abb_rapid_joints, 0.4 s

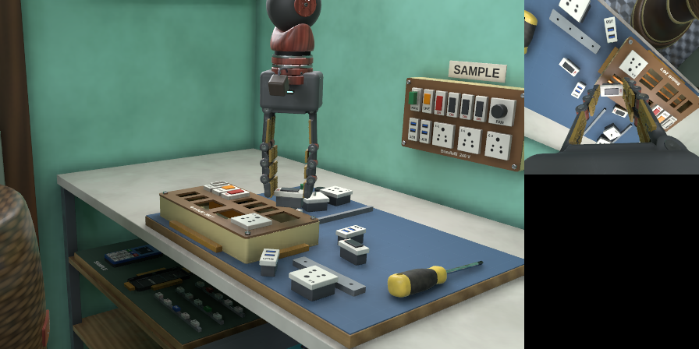R joints -9 12 33 92 0 43 -53, 577 83 125, 1 0 -100, -88 47 -1, 47. Torso joints 218. Camera 304 -818 380, 24 94 -25, 97 -24 2
MoveAbsJ [-8.7,11.6,33.2,91.9,-0.4,42.7,-53.1], vmax, fine, tool0;
g_MoveTo 46.6;
Set_torso [217.5];

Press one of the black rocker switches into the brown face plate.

MoveAbsJ [-18.5,9.4,34.1,94.3,0.6,41.3,-85.5], vmax, fine, tool0;
g_MoveTo 37.8;
